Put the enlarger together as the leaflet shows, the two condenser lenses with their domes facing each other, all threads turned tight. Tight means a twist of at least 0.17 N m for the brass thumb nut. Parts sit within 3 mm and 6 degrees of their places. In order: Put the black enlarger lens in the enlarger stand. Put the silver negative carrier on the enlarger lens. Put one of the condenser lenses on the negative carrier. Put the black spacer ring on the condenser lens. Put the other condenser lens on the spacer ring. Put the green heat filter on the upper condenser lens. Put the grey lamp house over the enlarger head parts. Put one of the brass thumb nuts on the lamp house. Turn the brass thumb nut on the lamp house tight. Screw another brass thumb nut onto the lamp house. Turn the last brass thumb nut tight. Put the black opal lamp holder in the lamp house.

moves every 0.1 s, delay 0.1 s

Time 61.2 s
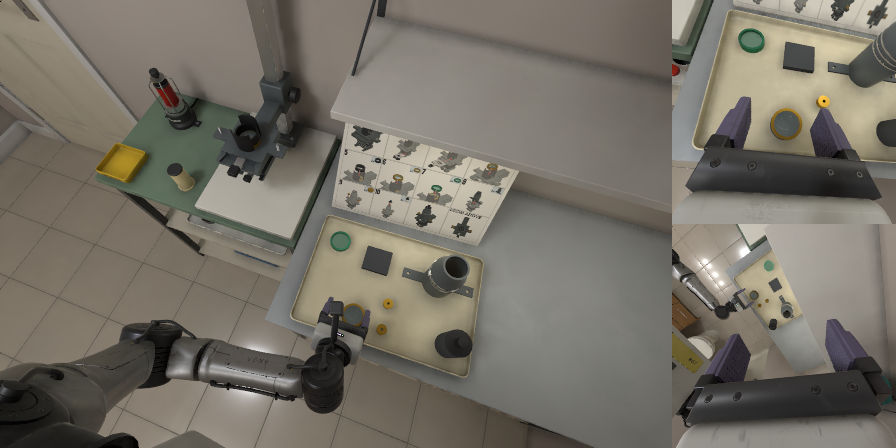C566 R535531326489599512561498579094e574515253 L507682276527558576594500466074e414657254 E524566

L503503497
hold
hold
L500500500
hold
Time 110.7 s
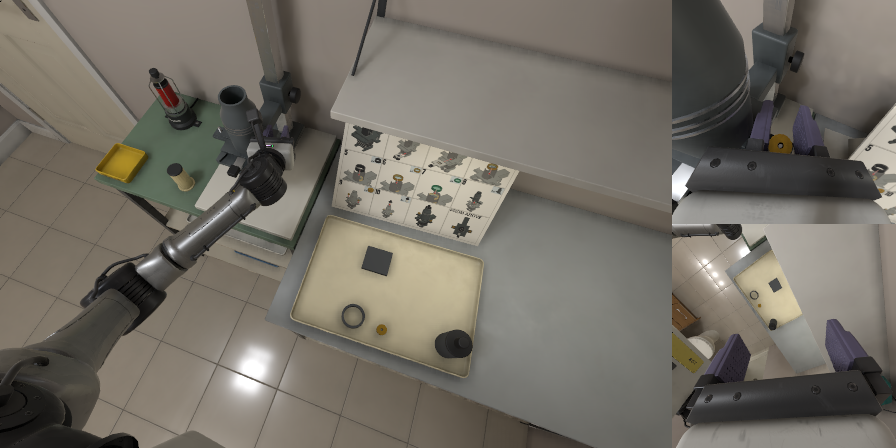C566 R536530326489599512561498579094e574515253 L465651377505531595600500495028e404645277 E524566

L498500482
L499500482
L502500488
L506500496
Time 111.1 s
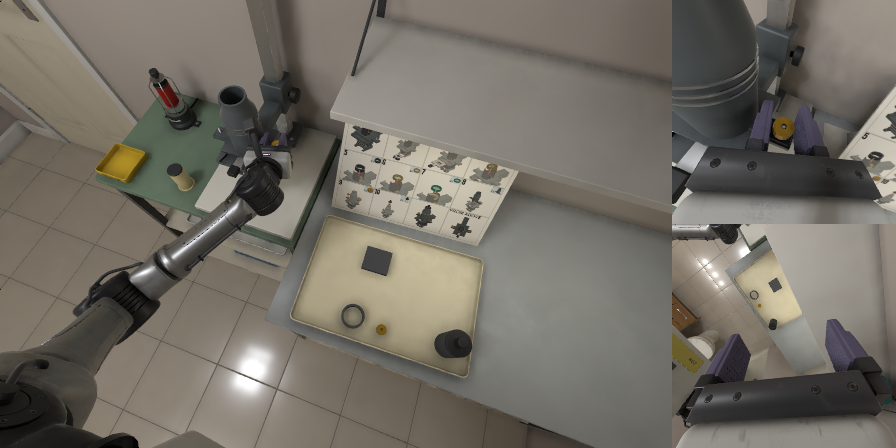C566 R535531327489599512561498579094e574515253 L464651371505530595600500495028e401646273 E524566

L506500507
L503500515
L503500519
L503500518
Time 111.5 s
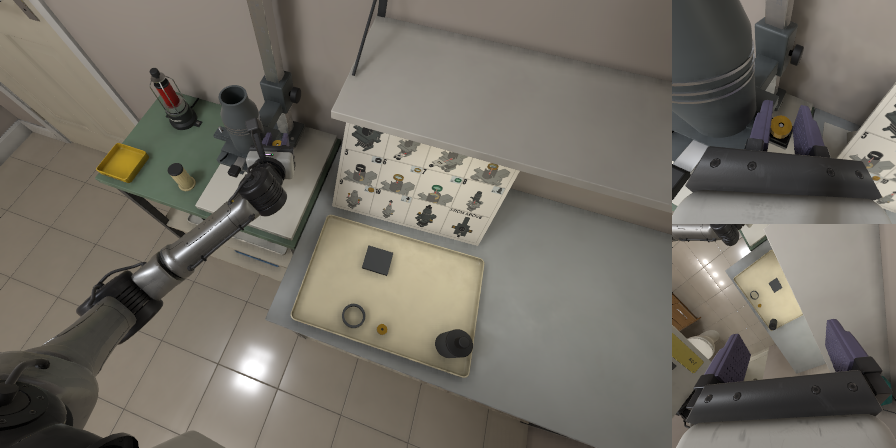C566 R535531327489599512561498579094e574515253 L466651372505531595600500495028e403646274 E524566

L499500511
L496500503
L494500494
L496500486
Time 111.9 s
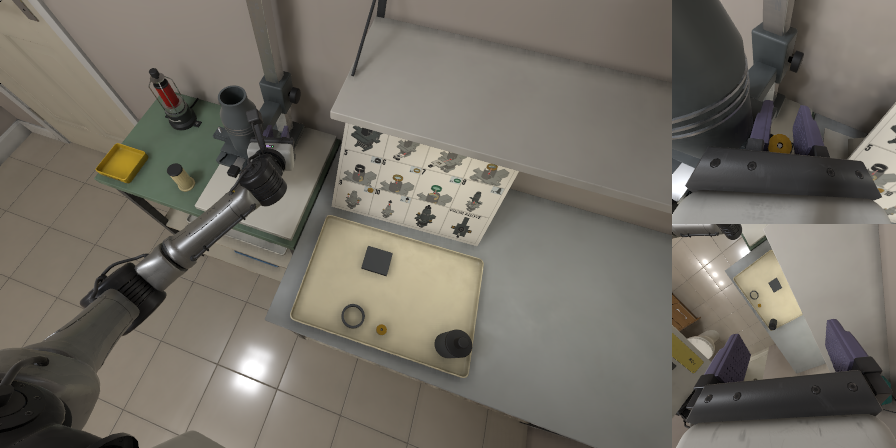C566 R535531327489599512561498579094e574515253 L465651377505531595600500495028e404645277 E524566

L498500482
L498500482
L502500489
L506500497
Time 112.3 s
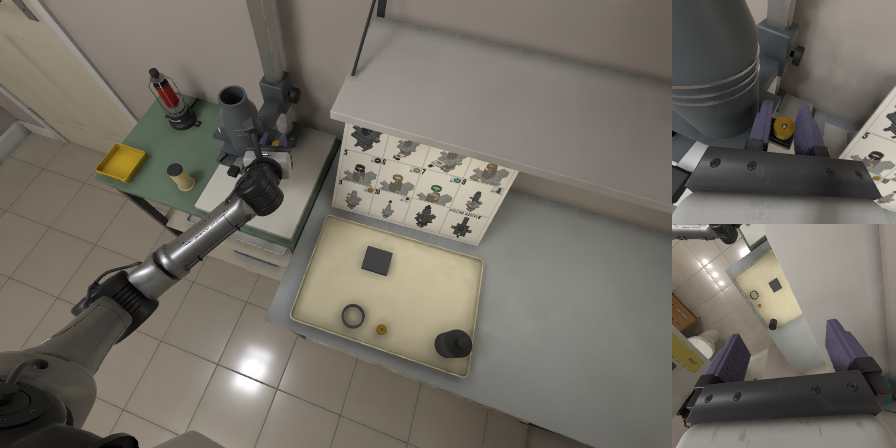C566 R535531327489599512561498579094e574515253 L464651371505530595600500494028e401646273 E524566

L506500507
L504500514
L503500518
L502499518
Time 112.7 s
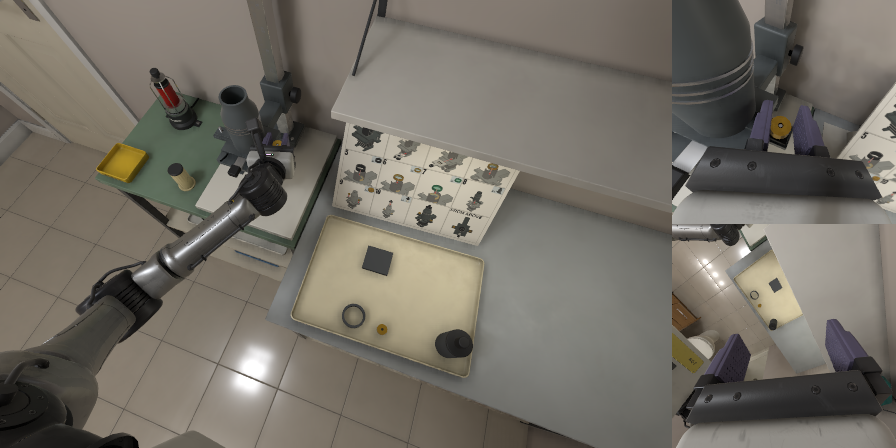C566 R535531327489599512561498579094e574515253 L466651372505531595600500495029e403646274 E524566

L499499513
L495499505
L494500493e495503493
L496501485
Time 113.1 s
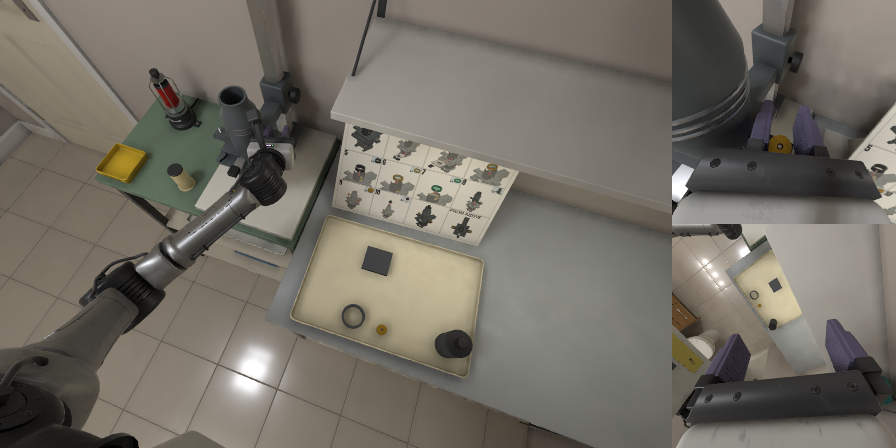C566 R536531327489599512561498579094e574515253 L465651377505530595600500494028e404644277 E524566

L498501481
L498500481499499500503
L500500488499492500500
L502501495500484500500
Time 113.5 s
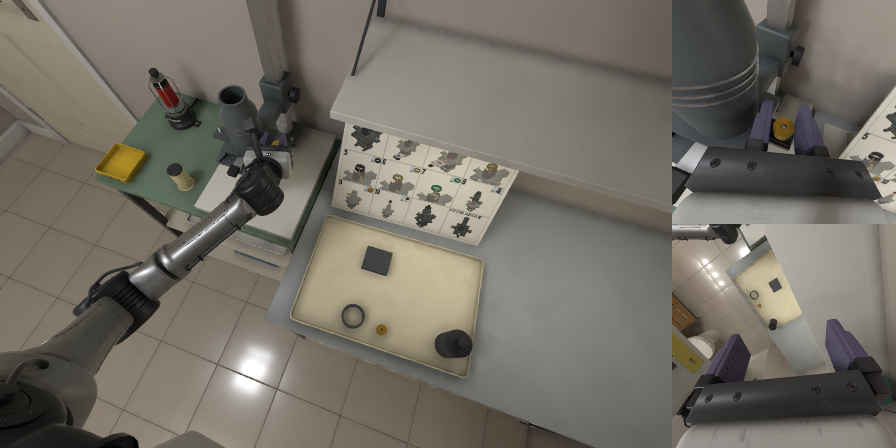C566 R535530327489599512561498579094e574515253 L464651371505531595600500495029e401646273 E524566

L503500501500480500500
L501499505500479500500
L497499505500480500500
L497500504500481500500
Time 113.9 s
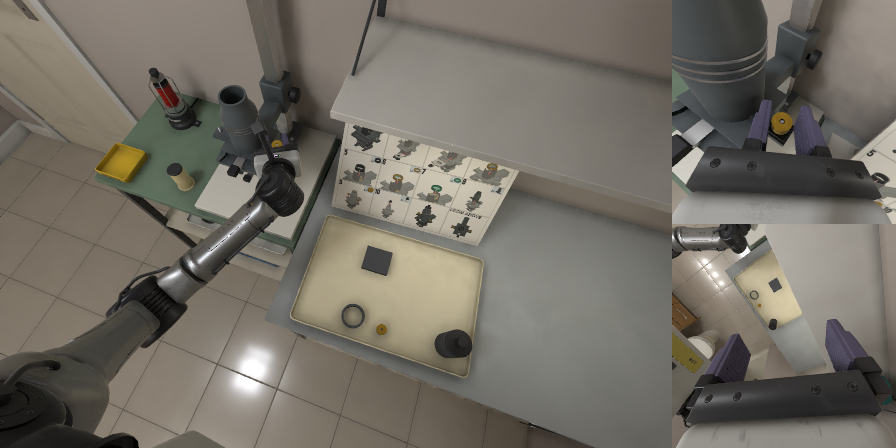C566 R535530327489599512561498579094e574515253 L465651370480531593598500521031e415650272 E524566

L499500502500488501500
hold
L499500500500499500500
L500501500500500500469
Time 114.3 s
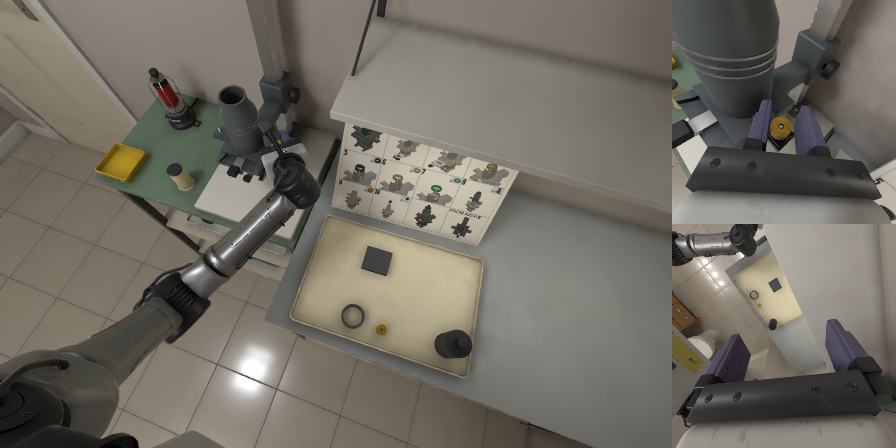C566 R535530326489599512561498579094e574515253 L464651371464531588593500538031e423651274 E524566

hold
L500500500500500500500
hold
hold
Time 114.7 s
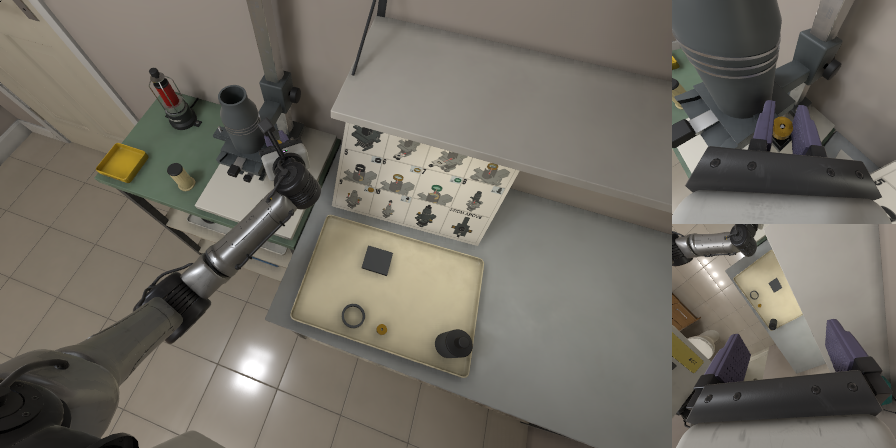C566 R535530326489599512561498579094e574515253 L464651371464531588592500538023e424651274 E524566

hold
L501500501500502500500
L501500501500508500500
L502500501500515500500
L502500501500519500500
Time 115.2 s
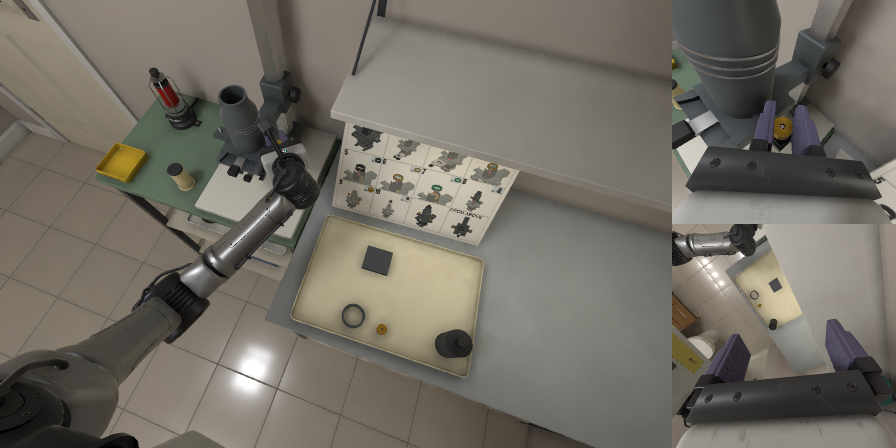C566 R535530327489599512561498579094e574515253 L464651371467531589594500535022e422651274 E524566

L502500501500519500500
L502500501500519500500
L503500501500520500500
L503500501500520500500
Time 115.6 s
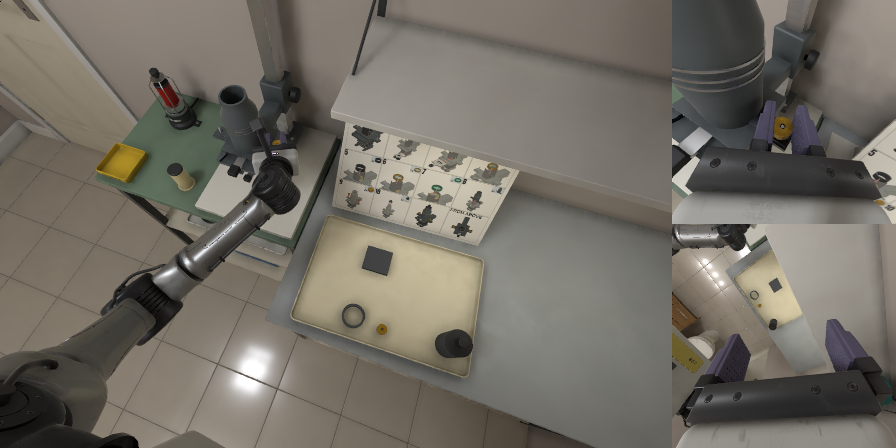C566 R535530326489599512561498579094e574515253 L465651372491531595600500510022e409648273 E524566

L503500500500520500500
L503500500500520500500
L503500499500520500500
L503500499500519500500
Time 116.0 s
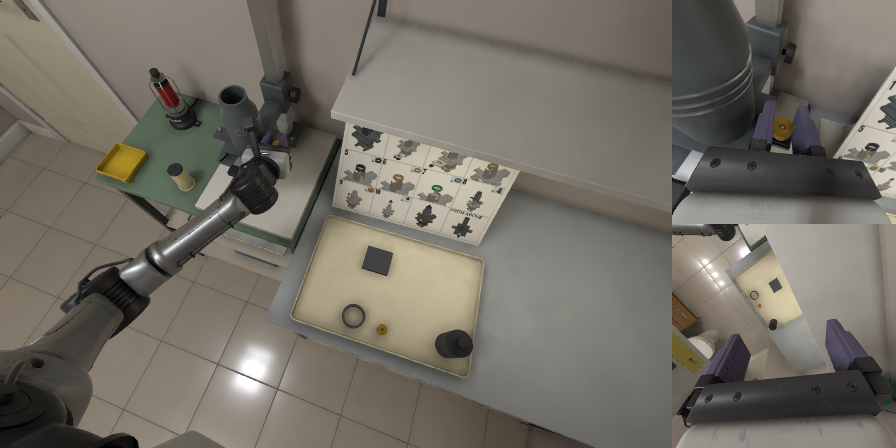C566 R535530326489599512561498579094e574515253 L466651372517531594598500482024e396642275 E524566

L502500499500517500500
L501500499500511500500
hold
hold
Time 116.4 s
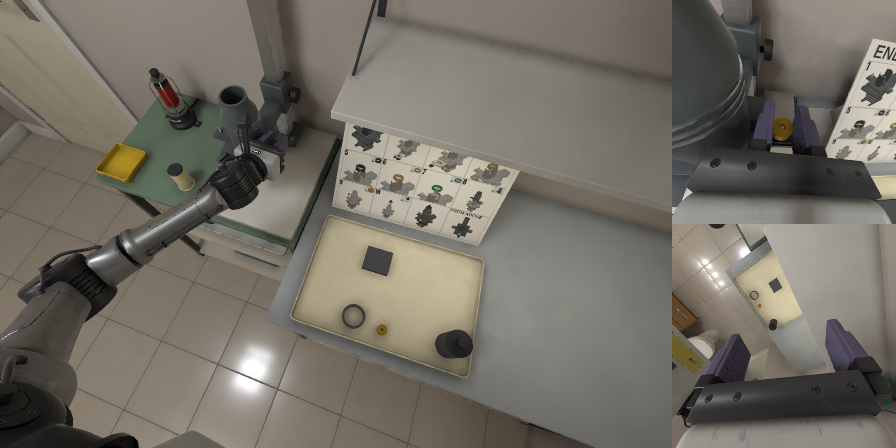C566 R535530327489599512561498579094e574515253 L466651372538531587592500460024e387634278 E524566

hold
L501500500500500500510
L501500500500500500507
hold
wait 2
